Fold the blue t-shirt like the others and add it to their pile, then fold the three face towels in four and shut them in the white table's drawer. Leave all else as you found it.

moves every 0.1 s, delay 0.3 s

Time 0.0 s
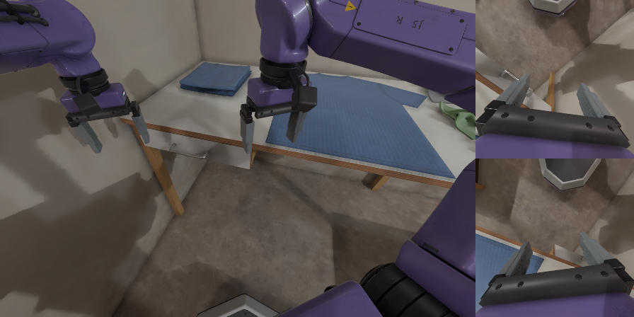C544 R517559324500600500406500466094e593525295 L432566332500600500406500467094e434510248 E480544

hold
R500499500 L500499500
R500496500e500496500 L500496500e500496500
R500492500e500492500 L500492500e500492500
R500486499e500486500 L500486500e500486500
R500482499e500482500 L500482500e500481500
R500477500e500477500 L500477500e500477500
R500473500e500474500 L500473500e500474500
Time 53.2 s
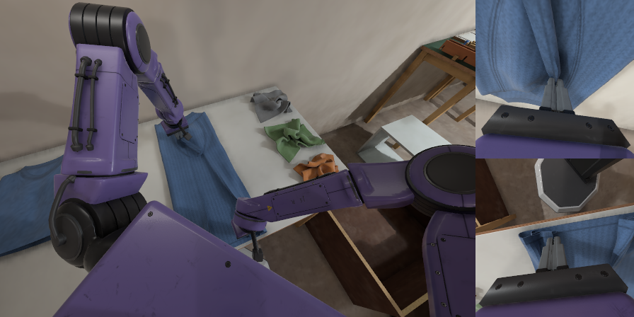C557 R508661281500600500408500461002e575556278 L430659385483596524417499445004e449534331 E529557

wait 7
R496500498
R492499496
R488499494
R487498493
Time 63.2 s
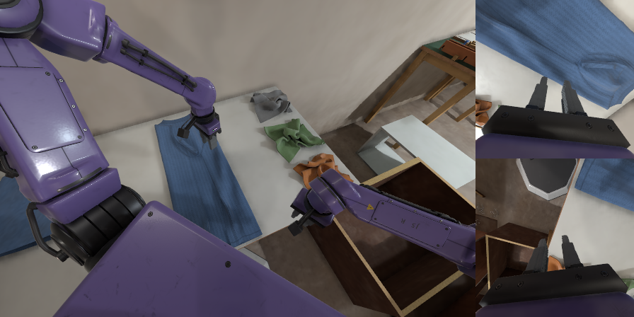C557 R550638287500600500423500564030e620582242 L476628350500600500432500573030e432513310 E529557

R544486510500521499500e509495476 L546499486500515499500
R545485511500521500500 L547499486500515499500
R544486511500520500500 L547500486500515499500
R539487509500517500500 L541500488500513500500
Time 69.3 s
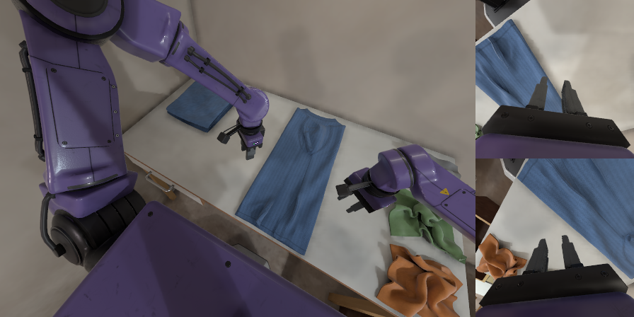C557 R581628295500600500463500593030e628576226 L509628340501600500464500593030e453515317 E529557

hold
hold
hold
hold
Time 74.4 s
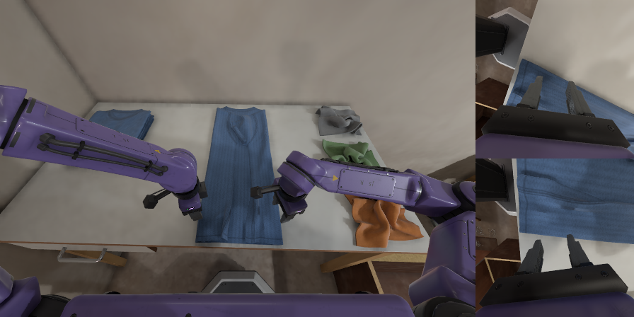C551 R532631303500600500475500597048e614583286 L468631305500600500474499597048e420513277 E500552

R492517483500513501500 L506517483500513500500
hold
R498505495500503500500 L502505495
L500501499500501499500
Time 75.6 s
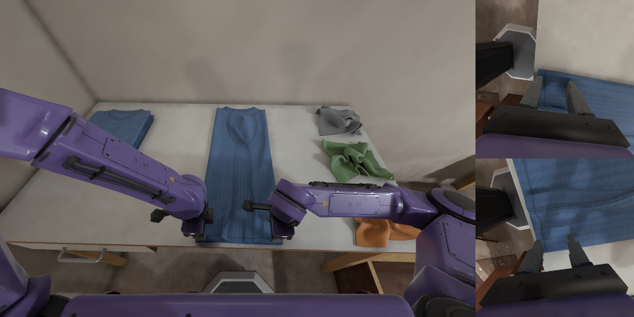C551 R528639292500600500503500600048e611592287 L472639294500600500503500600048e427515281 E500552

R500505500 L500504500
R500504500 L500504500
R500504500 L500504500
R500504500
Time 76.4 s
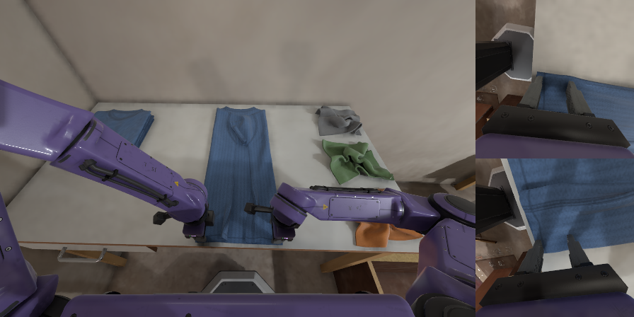C551 R529644293500600500502500600048e613593285 L472644294500600500503500600048e432516284 E500552

hold
R500502500500500499494 L500502501500500500494
hold
R500503501
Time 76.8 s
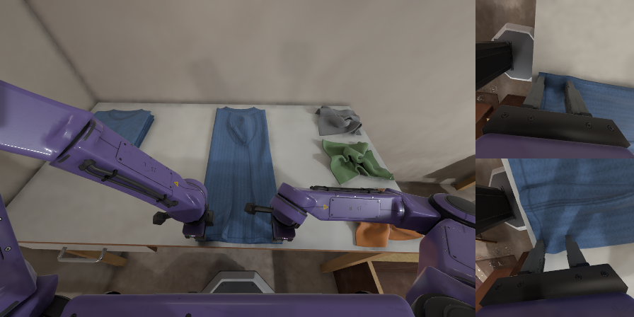C551 R529644293499600500502500600041e613593285 L472644294500600500503500600041e431516284 E500552

hold
R500503501500500500493 L500503500500500501493
hold
L499502500
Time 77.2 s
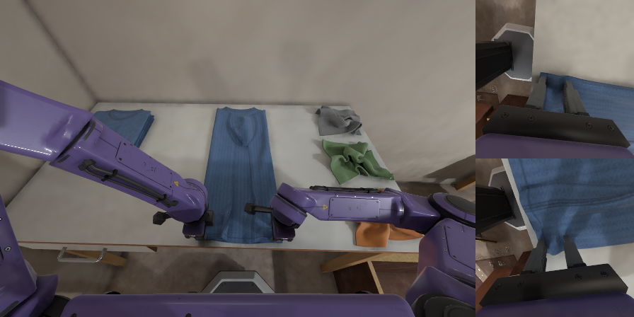C551 R529644292500600500502500600035e613593285 L472644294500600500503500600035e431516284 E500552

L499502501
R500503500500501499494 L499502501500499500494
hold
L500503501
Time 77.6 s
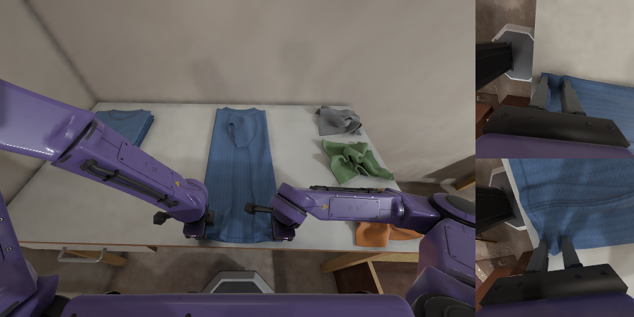C551 R529644293499600500502500600029e613593285 L472644294500600500503500600029e432516284 E500552

L500503500500500500500
R501503501500500500494 L500502500500500500493
hold
hold
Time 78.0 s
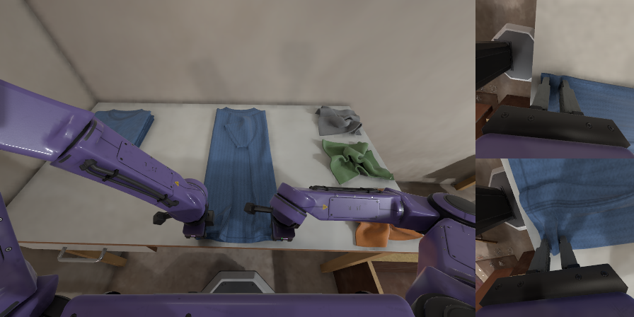C551 R529644292500600500503500600023e612593285 L472644294500600500502500600023e432516284 E500552

hold
R500503501500500499493 L499503501500500500494
hold
hold
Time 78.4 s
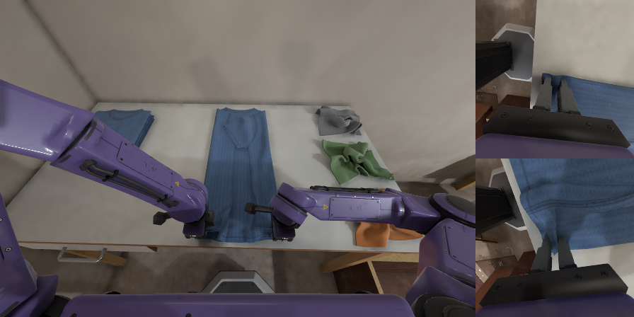C551 R529644292499600500503500600018e613593285 L472644294500600500503500600017e432516284 E500552

hold
R500503501500500500496 L500502500500500500496
hold
L500503500
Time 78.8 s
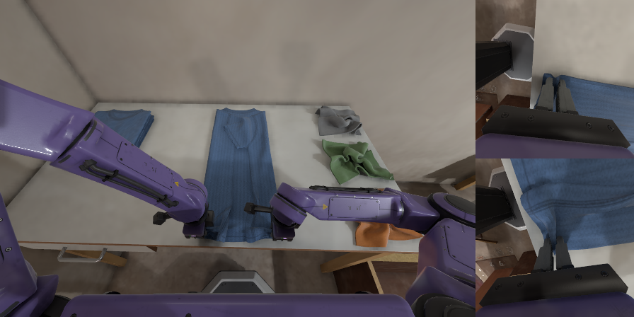C551 R529644292500600500503500600012e612593285 L472644294500600500503500600012e432516284 E500552

hold
hold
L499502501499500500500
hold
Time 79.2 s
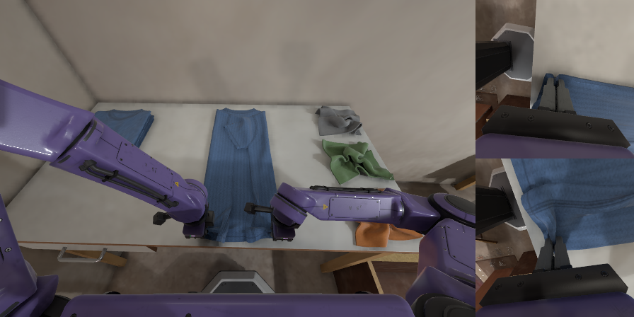C551 R529644292499600500503500600008e613593285 L472644294500600501503499600007e432515283 E500552

L499503501
hold
hold
hold
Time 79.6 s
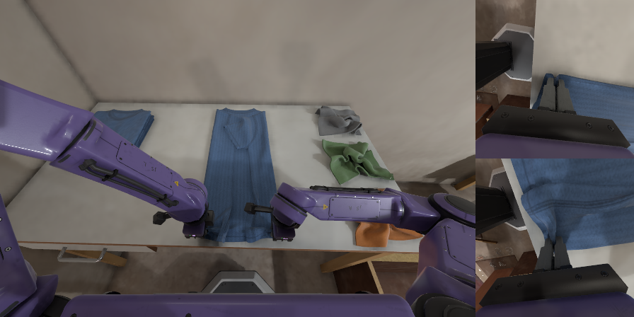C551 R529644292499600500503500600008e613593285 L472644294500600500503500600007e432516284 E500552

hold
L500502500
hold
hold
L499503501
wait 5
L500502500
hold
hold
L499503501
hold
hold
hold
hold
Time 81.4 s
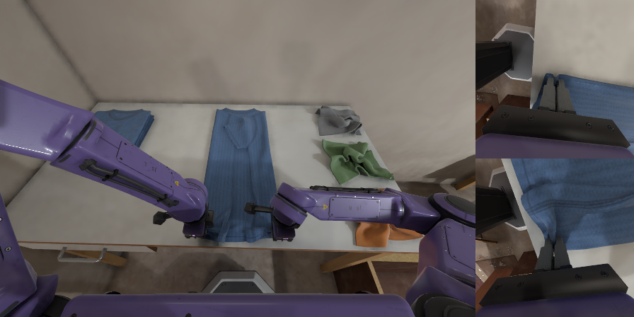C551 R529644292499600500503500600008e613593285 L472644294500600500503500600007e432516284 E500552

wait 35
R500498501498500499500 L500497500498500500500
R500491500495500499500 L499490499496500500500
R500481499492500499500 L499480499493500501500
R500472498490500500500 L499472498490500501500
R500466497488500500500 L500467496488500501500
R500464496487499500500 L500465495487500500500
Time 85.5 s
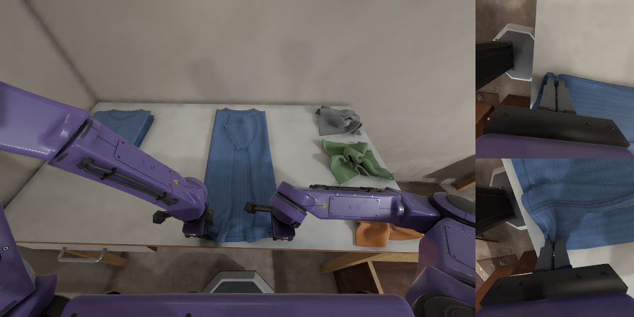C551 R529643292500600498503502600008e612592285 L472642294500600498503502600007e429516284 E500552

R500464496488499500500 L500464495487500500500
R500464496489500500500 L500464496488500500500
R500465495490500500500e495491507 L500464495489500500500
R499464495490500500500 L500464495490500501500
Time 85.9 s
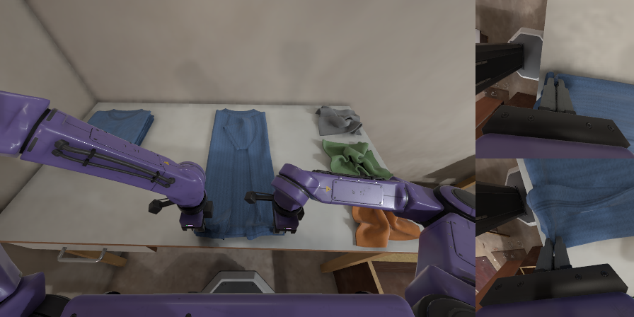C551 R529633291500599486503514599008e612588287 L472633293499599487502513599007e418517281 E500552

R500465495490500500500 L500465494491500501500e488499491
R500465495491500500500 L500465495491501501500
R500465496491500500500 L500465495490500500500
R499464496491500501500 L500464496490500500500
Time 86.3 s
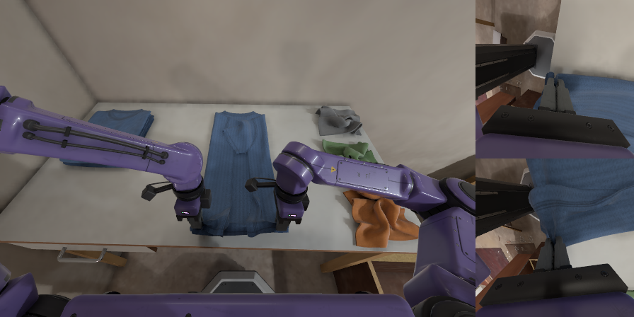C551 R529621290500597474502526597008e610585290 L472621291500597474502526597007e411517277 E500552

R500465497491500501500 L500465497491500500500
R500465498493500500500 L500465499493500500500
R500465499494500500500 L500465499495500501500
R500464499 L500464500496500501500
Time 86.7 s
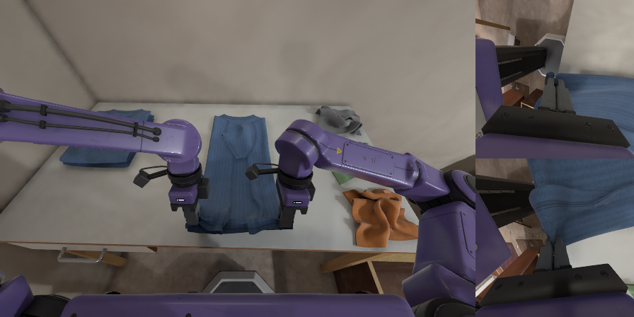C551 R529609289500593464502536593008e608581292 L472609290499593465502535593007e408517274 E500552

R500464500496500500500 L500464500496500501500
R500464500497500500500e496476503 L500465500e502496493
R500465500497500500500e496475503 L501465500497500500500e496500494
R500465500497500500500e497472501 L500465500497501500500e493503498
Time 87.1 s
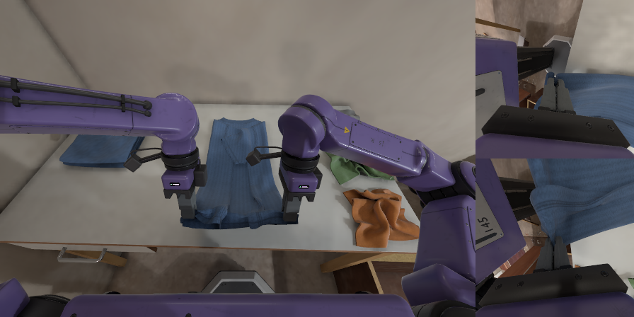C551 R529597288499591458502542591008e607575294 L472597290499591459502541591007e407515270 E500552

R500464501497500500500e497471500 L500464501497500500500e492505501
R500465501497500500500e496472499 L500465501497500500500e494505503
R500470501e496476499 L500470502497500500500e497503502
R500477501498500500500e497481498 L500477501
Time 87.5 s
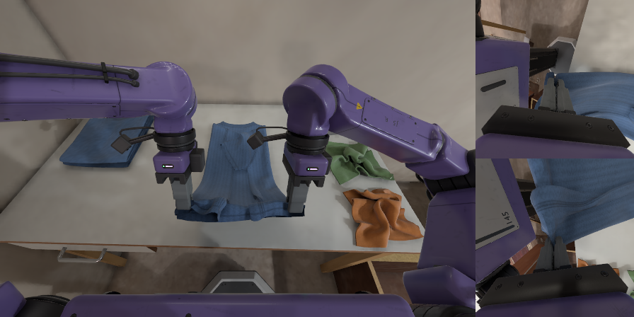C551 R529585288499589455502545589008e605567295 L472585290499590456502544590007e406514268 E500552

R500486501 L500486501
R500493500
L500498499499500500500
hold
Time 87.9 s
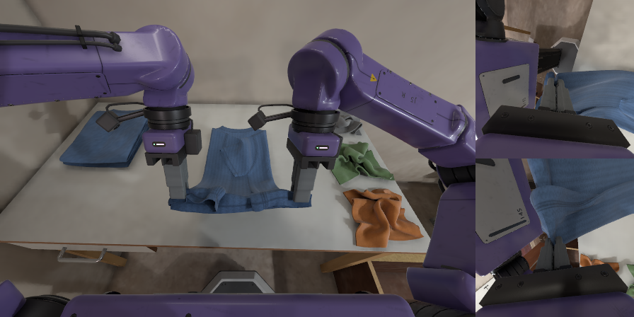C551 R529575289499588453502547588008e604559295 L472575290499588453502547588007e405515268 E500552

hold
hold
L500500500
hold
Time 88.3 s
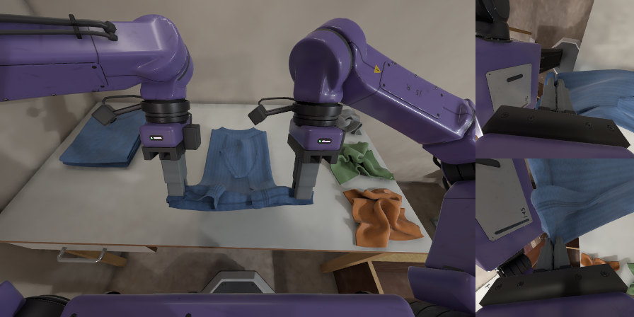C551 R529573289499588452502548588008e604557294 L472573290499588452502548588007e405515268 E500552

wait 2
R500500507501500500500e501491497 L501500506501500500500
R500500514502500500500e501487496 L501500514503500500500
R500500525505500500500e499483496 L501500525505500500500
R500500533507500500500 L500501533507500500500
R500501539508500500500 L500501538508500500500
R500501540508500500500 L500502540508500500500
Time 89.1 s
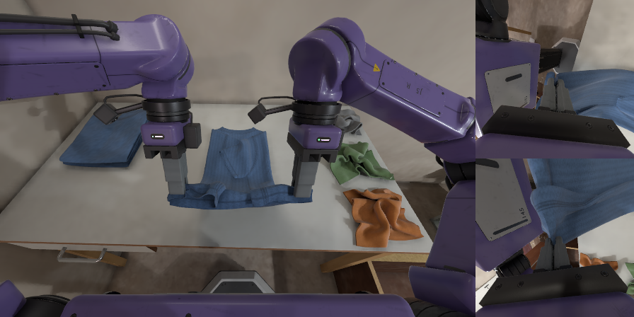C551 R529573291499588453502547588008e604555294 L472573292499588453502547588007e406515269 E500552

R501501540508500500500 L500502540508500500500
R501501539509501500500 L500502540508500500500
R501503539509501500500 L500504540509500500500
R500506539509500500500 L500506540509500500500
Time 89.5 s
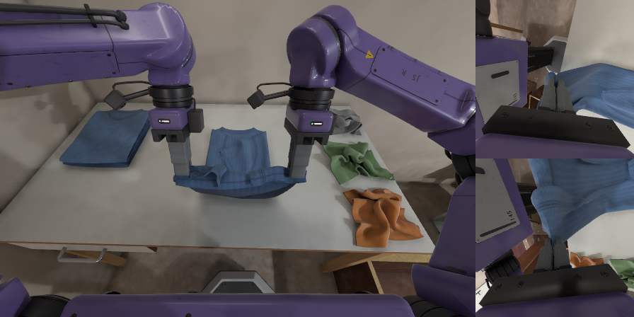C551 R529573302499591460502540591008e603550293 L472573303499592460502540592007e409515272 E500552

R500509540509500499500 L500509539509500499500
R500511540509500499500 L500511539509500499500e505510516
R500513539509500500500 L501513539509500499500e505511517
R500514538508500500500 L500514539509500500500e506512517
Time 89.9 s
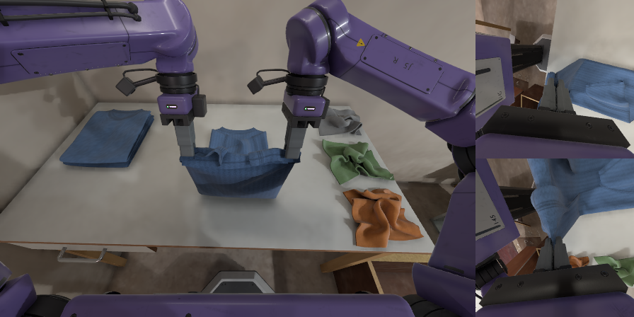C551 R529574315499595468503532595008e600547294 L472574317499595469502531595007e412516276 E500552

R501516538508500500500 L501515538509500500500
R501516537509500500500 L501516537509500500500
R501517536509500500500 L501517537509500500500
R500517535509500500500 L500518536509500499500
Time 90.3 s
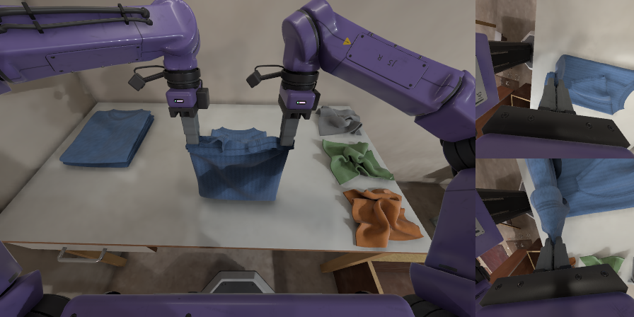C551 R529578328499597477503523597008e597547296 L472578329499597478503522597007e414519282 E500552

R500519535509500500500 L500519535509500499500
R500520535509500500500 L500520535509500499500
R500522534509500500500 L500522534509500500495
R500523533508500500500 L500523534509500500500
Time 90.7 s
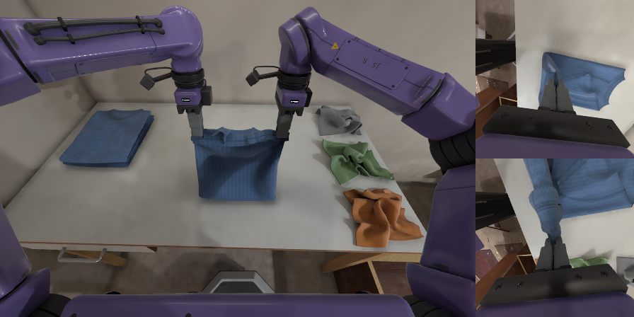C551 R529584340500599486503514599007e594549298 L473584342499599487503513599007e417523287 E500552

R500525533508500499500 L501524533509500500500e504516514
R500525533508500499500 L501525533509500500500
R500526532509500500500e494519508 L500525533509500499500
R500525531509500500500 L500526532509500499500
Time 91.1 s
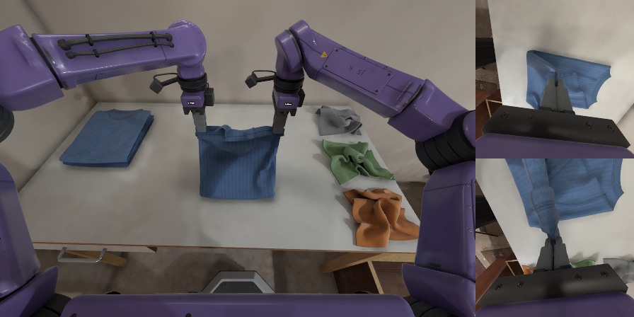C551 R529591352500600496503504600007e592552300 L473591353499600496503504600005e419527291 E500552

R501526530509500500500 L501526531509500499500
R500526530508500500500 L501526531509500500500
R500527530508500500500 L500527530508500500500
R500528529508500500500 L500527530508500500500
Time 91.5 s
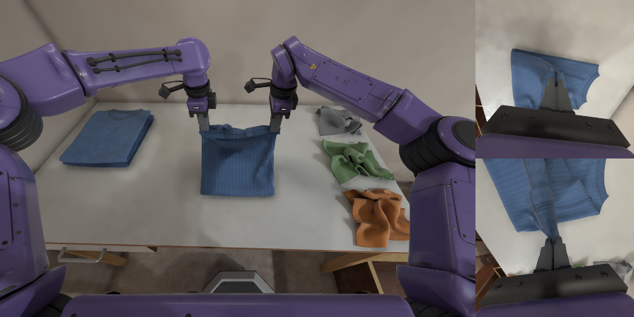C551 R530599363500600505503495600007e590557303 L473599364500600505503495600005e421533296 E500552

R500529528508500500500 L500528529508500500500
R500529528508500500500 L501529529509500500500
R501529528508500500500 L501529528509500499500
R500529528508500500500 L501530528509500499500
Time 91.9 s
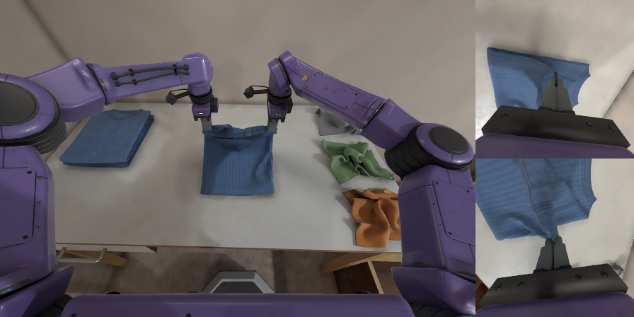C551 R530608373501599513502487599007e587562305 L473608374500599513503487599005e424538300 E500552

R500529527508500500500 L500529528508500499500
R500529527508500500500 L500530528508500500500e509525510
R500530527507500500500 L501530528508500500500
R501530527507500500500 L501530527508500500500
